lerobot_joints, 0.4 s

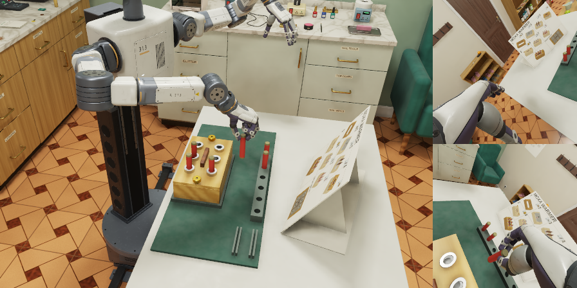R joints 105 36 -105 95 102 -46 -1, 585 -60 1059, 1 0 -100, 54 84 1, 11, tips 15 34 124, 24 59 125, 6 61 125, -10 41 58, -21 41 52. L joints -2 82 43 122 87 -96 26, 403 425 1193, 0 0 -100, -100 0 0, 96, tips 15 12 123, 21 -106 124, 4 -106 125, -13 -107 122, -28 -104 102. Torso joints 717. Base. Camera 1189 -981 1810, -50 64 -58, 78 62 2
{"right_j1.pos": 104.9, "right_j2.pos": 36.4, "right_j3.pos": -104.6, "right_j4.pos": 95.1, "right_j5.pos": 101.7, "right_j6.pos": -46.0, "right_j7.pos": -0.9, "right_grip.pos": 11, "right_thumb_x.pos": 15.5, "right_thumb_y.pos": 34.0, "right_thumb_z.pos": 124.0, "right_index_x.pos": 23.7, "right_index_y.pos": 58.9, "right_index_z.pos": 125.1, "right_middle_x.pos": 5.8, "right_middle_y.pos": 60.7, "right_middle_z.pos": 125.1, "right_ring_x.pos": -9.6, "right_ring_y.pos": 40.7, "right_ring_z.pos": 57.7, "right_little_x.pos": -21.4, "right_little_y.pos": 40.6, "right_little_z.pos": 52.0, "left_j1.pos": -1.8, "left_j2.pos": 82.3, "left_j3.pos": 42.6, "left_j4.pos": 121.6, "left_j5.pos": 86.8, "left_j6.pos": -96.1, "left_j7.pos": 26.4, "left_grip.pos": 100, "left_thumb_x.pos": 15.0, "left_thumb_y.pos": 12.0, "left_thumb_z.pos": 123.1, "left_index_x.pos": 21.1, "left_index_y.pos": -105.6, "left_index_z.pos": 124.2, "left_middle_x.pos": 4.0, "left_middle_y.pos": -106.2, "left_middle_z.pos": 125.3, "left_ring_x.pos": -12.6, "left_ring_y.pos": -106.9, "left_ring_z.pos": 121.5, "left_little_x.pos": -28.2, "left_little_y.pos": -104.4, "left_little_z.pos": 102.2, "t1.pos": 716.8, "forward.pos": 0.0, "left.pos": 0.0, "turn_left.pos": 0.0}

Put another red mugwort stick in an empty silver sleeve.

{"right_j1.pos": 108.7, "right_j2.pos": 47.6, "right_j3.pos": -106.3, "right_j4.pos": 110.2, "right_j5.pos": 98.5, "right_j6.pos": -46.6, "right_j7.pos": 4.2, "right_grip.pos": 0, "right_thumb_x.pos": 15.5, "right_thumb_y.pos": 43.9, "right_thumb_z.pos": 121.0, "right_index_x.pos": 22.7, "right_index_y.pos": 54.9, "right_index_z.pos": 124.1, "right_middle_x.pos": 5.8, "right_middle_y.pos": 54.6, "right_middle_z.pos": 123.0, "right_ring_x.pos": -10.5, "right_ring_y.pos": 42.0, "right_ring_z.pos": 56.2, "right_little_x.pos": -21.1, "right_little_y.pos": 40.6, "right_little_z.pos": 51.9, "left_j1.pos": -1.9, "left_j2.pos": 82.3, "left_j3.pos": 42.5, "left_j4.pos": 121.6, "left_j5.pos": 86.7, "left_j6.pos": -96.0, "left_j7.pos": 26.4, "left_grip.pos": 100, "left_thumb_x.pos": 15.0, "left_thumb_y.pos": 12.0, "left_thumb_z.pos": 123.1, "left_index_x.pos": 21.1, "left_index_y.pos": -105.6, "left_index_z.pos": 124.2, "left_middle_x.pos": 4.0, "left_middle_y.pos": -106.2, "left_middle_z.pos": 125.3, "left_ring_x.pos": -12.6, "left_ring_y.pos": -106.9, "left_ring_z.pos": 121.5, "left_little_x.pos": -28.2, "left_little_y.pos": -104.4, "left_little_z.pos": 102.2, "t1.pos": 717.4, "forward.pos": 0.1, "left.pos": -0.1, "turn_left.pos": 0.0}
